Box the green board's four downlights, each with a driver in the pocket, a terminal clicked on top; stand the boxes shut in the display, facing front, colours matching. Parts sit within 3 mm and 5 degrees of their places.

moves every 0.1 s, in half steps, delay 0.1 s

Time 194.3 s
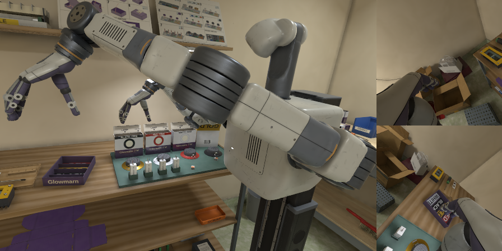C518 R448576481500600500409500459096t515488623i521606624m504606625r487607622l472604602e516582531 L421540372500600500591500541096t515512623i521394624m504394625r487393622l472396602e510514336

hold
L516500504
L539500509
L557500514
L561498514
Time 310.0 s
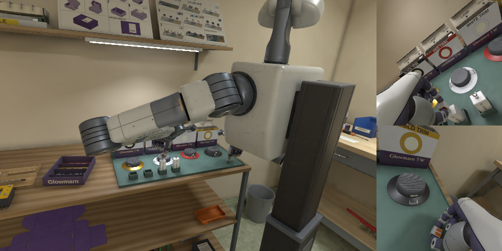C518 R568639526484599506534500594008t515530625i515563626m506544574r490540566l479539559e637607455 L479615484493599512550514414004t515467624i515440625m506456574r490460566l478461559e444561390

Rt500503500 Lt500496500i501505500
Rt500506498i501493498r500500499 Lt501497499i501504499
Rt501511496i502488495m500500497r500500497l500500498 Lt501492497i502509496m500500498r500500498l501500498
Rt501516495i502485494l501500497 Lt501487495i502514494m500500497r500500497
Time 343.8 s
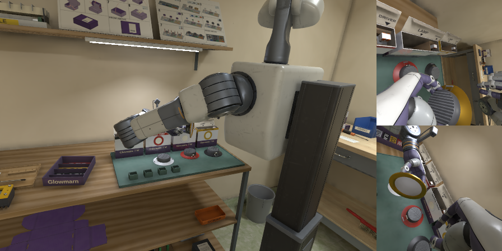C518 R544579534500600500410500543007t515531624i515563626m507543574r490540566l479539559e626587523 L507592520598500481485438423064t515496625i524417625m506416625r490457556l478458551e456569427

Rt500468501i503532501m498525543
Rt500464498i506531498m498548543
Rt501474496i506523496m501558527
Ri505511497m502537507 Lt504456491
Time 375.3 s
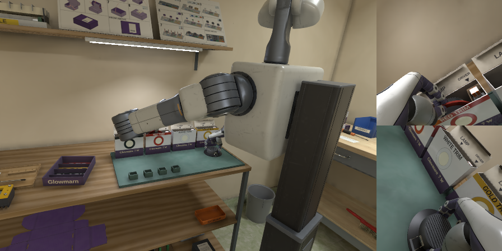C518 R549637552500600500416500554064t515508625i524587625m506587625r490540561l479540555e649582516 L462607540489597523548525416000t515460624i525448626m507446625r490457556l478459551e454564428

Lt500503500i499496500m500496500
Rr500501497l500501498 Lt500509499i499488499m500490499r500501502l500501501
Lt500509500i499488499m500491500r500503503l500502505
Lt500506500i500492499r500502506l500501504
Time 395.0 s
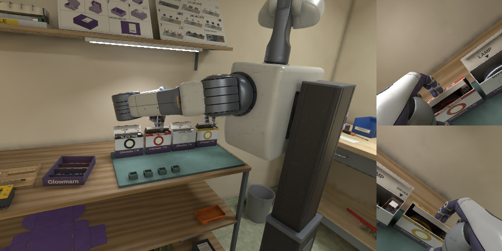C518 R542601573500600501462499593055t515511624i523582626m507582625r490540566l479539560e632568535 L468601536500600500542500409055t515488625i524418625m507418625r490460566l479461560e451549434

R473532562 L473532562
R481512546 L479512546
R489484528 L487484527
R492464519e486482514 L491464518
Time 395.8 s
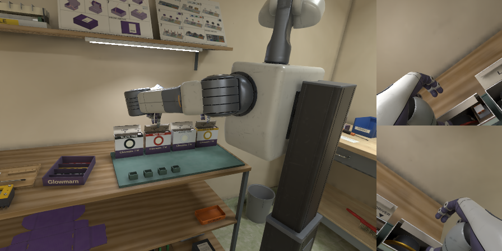C518 R536599588500600501462499593055t515511624i523582626m507582625r490540566l479539560e623567538 L461599551501600500542500409055t515488625i524418625m507418625r490460566l479461560e460546447

R482500544532500513500 L478498543531500515500
R487508532527500513500 L483508532529500514500
R490514520520500508500 L490514520520500510500
R492512514513500505500 L495514513513500505500
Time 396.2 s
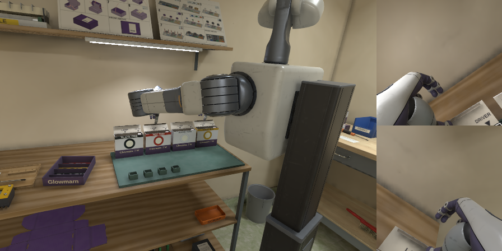C518 R532598598493598518463481591055t515511624i523582626m507582625r490540566l479539560e621568538 L456598561493598517541519411055t515488625i524418625m507418625r490460566l479461560e462549448

R497510507 L497508507
hold
hold
hold
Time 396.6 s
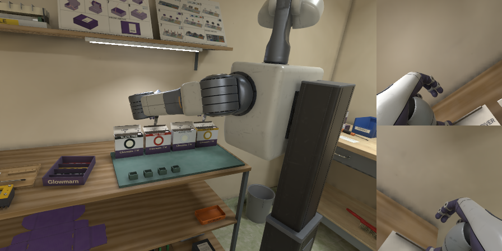C518 R531600601491597524463475590055t515511624i523582626m507582625r490540566l479539560e622570537 L455600563490597523540525412055t515488625i524418625m507418625r490460566l479461560e462551448

hold
hold
R505492487487500495500 L505494487487500495500e496480505
R512492470476500490500 L512492470476500490500e492472503
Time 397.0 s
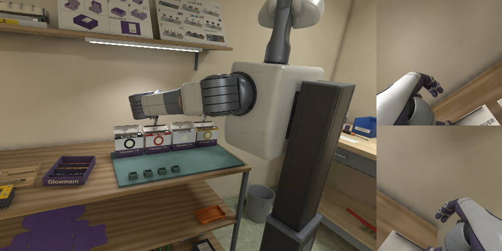C518 R531600600491597524464475590055t515511624i523582626m507582625r490540566l479539560e622570537 L455600563490597523540525412055t515488625i524418625m507418625r490460566l479461560e462551448

R518522456468500487500 L520524456469500485500e496486500
R521564448467500486500 L525562450467500485500
R519558454476500490500 L523558453477500488500
R515522463 L519520464
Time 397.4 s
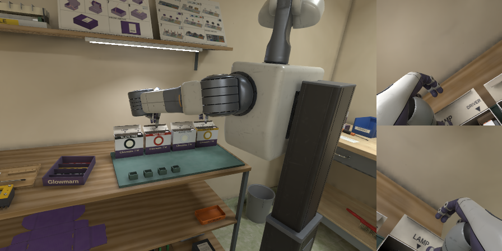C518 R534604592498600506463494593055t515511624i523582626m507582625r490540566l479539560e622569537 L459604555498600505542505409055t515488625i524418625m507418625r490460566l479461560e462548448

R516482466 L514484465
R516464461 L517464464
R518460460 L518460460
R518468456e527486502 L522468455
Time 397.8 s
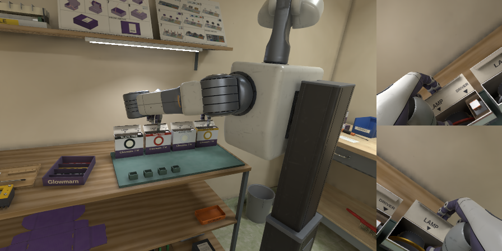C518 R537604585500600501463499593055t515511624i523582626m507582625r490540566l479539560e625569536 L462604548500600501542500409055t515488625i524418625m507418625r490460566l479461560e457549443

R524486447 L525486448
R525504439 L528504442e472500456
R524524447 L525524448
R516534461 L518534462498500499500
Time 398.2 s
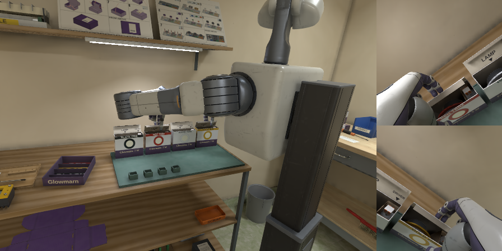C518 R541601575500600501463499593055t515511624i523582626m507582625r490540566l479539560e632568536 L467601538500600501542501409055t515488625i524418625m507418625r490460566l479461560e452548435

R509538478 L511538479
R504532491 L504532491
R502520496 L502520496
R501508498
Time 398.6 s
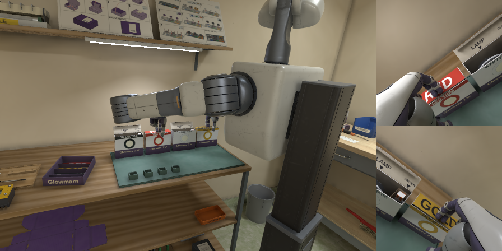C518 R544607569500600501463499593055t515511624i523582626m507582625r490540566l479539560e635569533 L470607532500600500542500409055t515488625i524418625m507418625r490460566l479461560e451551432

hold
hold
Ri501500500
R498494504 L498494504
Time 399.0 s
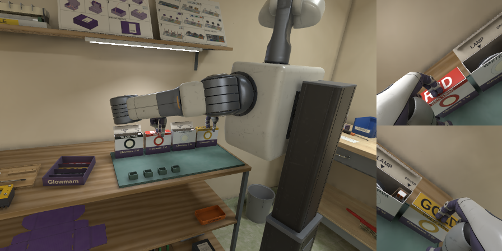C518 R544607569499600502463498593056t515511624i523582626m507582625r490540566l479539560e636570533 L470607532500600501542501409055t515488625i524418625m507418625r490460566l479461560e450551431

R498470506 L498470506m499500501
R479444509 L481444510
R456430508 L453430509
R423438503500498500500i499500500 L420438506
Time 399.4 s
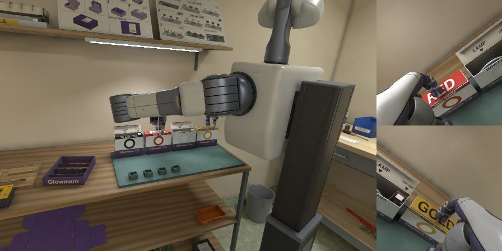C518 R543602570500600501463499593056t515511624i524582626m507582625r490540566l479539560e634568534 L469602533500600500542500409055t515488625i524418625m506418626r490460566l479461560e450549432

R397458499 L393460504m501500500e484468485
R379476496 L378476502e487476484
R375484495501498498500 L372484502e491482485
R381486495500496500500 L379486501e495486496
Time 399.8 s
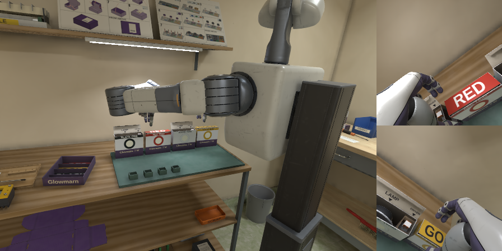C518 R525593570500600501462499592056t515511624i523582626m507582625r490540566l479539560e614569538 L450593534501600500542499409055t515488625i524418625m506418626r490460566l479461560e447543430

R394488496 L392488499
R413496495 L411494501
R437506496 L434506499
R461512499 L459512501
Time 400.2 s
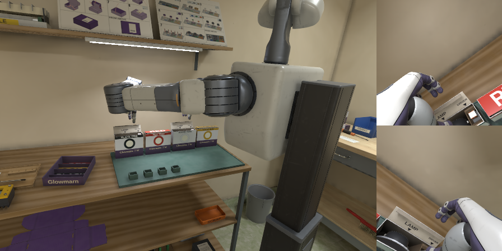C518 R503591569500600500460500592056t515511624i523582626m507582625r490540566l479539560e593568538 L429591534501600500542499409055t515488625i524418625m507418626r490460566l479461560e447541430

R482508501
L497502501
hold
hold
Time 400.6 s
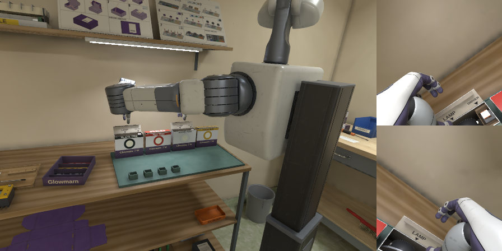C518 R498592569500600500460500592056t515511624i523582626m507582625r490540566l479539560e588568537 L423592534501600500542499409055t515488625i524418625m507418626r490460566l479461560e448542431

R496520509 L496522509500498500500
R492538520 L490540520503496503500
R487534532509498504500e503504499 L487534532510496506500
R486514535522498509500 L484514534521498511500
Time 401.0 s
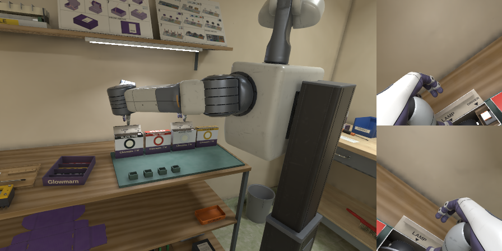C518 R498596571500600501460499592056t515511624i523582626m507582625r490540566l479539560e588569536 L423596536500600500543500410055t515488625i524418625m507418626r490460566l479461560e449543433

R485506537531500515500 L482506538531500515500
R484510534533500515500 L482510534532500517500
R487514527523500512500 L487516527525500512500
R492512514513500505500 L492512514
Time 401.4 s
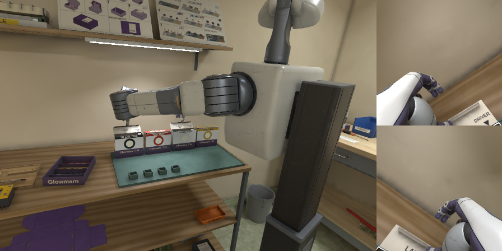C518 R495598579493598518460481590056t515511624i523582626m507582625r490540566l479539560e590570536 L419598544492598517543519412055t515488625i524418625m507418626r490460566l479461560e450548433

R503500493493502497500 L503500493493500497500
R514494471478500491500 L513492473477500488500
R520522456467500486500 L522520455467500485500
R525560450467500485500 L525560448467500485500e500502500
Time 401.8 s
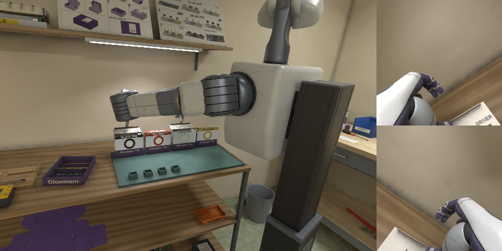C518 R495599578493598516461482590056t515511624i523582626m507582625r490540566l479539560e590570535 L419599543492598516543518411055t515488625i524418625m507418626r490460566l479461560e450548433

R521558453477500488500 L523558453477500488500
R516522461 L518524462
R514482465 L516484466
R517464464e514492508 L519464464
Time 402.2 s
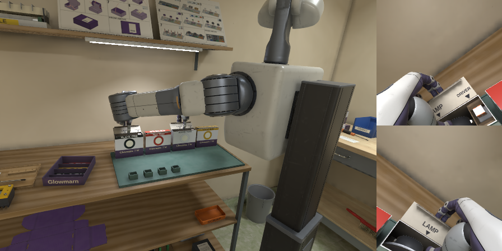C518 R499607569500600500460500592056t515511624i523582626m507582625r490540566l479539560e591573534 L424608534500600500544500410055t515488625i524418625m507418626r490460566l479461560e449548431

R520460461 L520458461
R520468456 L522466457
R521484453 L523482453
R521496453 L522496455
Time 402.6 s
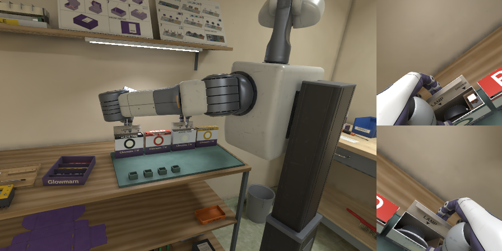C518 R502601561500600501460499592056t515511624i523582626m507582625r490540566l479539560e594573535 L427601526500600500544501410055t515488625i524418625m507418626r490460566l479461560e444546421

R518506462 L518508462
R509514478 L510514480
R490528520 L492528520
R475540557 L474540554e521510560
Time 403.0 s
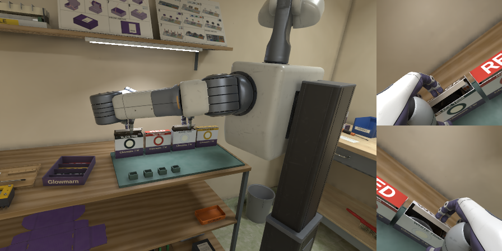C518 R506601553500600501460499592056t515511624i523582626m507582625r490540566l479539560e596575534 L431601519500600501544501410055t515488625i524418625m507418626r490460566l479461560e442546414

R472532564 L471532562
R479512546 L478510545
R487482527 L487482527
R491464518 L491464518
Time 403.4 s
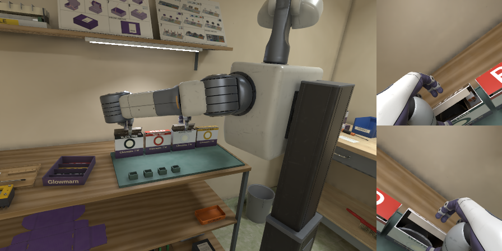C518 R501607564501600500460500592056t515511624i523582626m507582625r490540566l479539560e593575534 L426607529500600500543500410055t515488625i524418625m507418626r490460566l479461560e446548424

R486456529 L486456529
R480460544502500501500e479466515 L478460543502500501500
R476472555513500505500 L476472555512500507500
R476484555525500512500 L474486554525500512500
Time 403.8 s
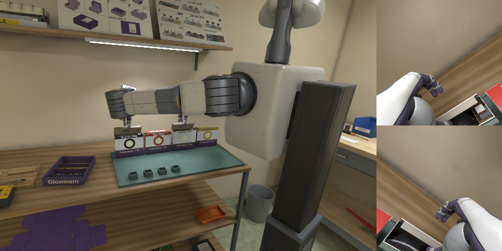C518 R499599569500600501460499592056t515511624i523582626m507582625r490540566l479539560e590570536 L424599534500600501543501410055t515488625i524418625m507418626r490460566l479461560e448545431

R481500542529500514500 L478500543531500515500
R485508531527500513500 L484508530529500514500
R492514520520500508500 L490514520520500510500
R494514515513500505500 L495512513510500506500
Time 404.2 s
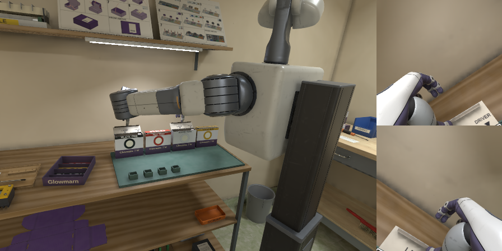C518 R494598579493598517460481590056t515511624i523582626m507582625r490540566l479539560e590570536 L419598544492598518543519412055t515488625i524418625m507418626r490460566l479461560e450547433

L497508507
L499504502502500501500
hold
R501500498
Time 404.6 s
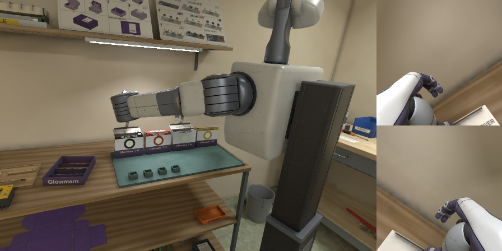C518 R494600581491597523461475589056t515511624i523582626m507582625r490540566l479539560e590571535 L418600546489597522542525413055t515488625i524418625m507418626r490460566l479461560e451549433

hold
hold
hold
R505492487489500495500 L505492487489500495500
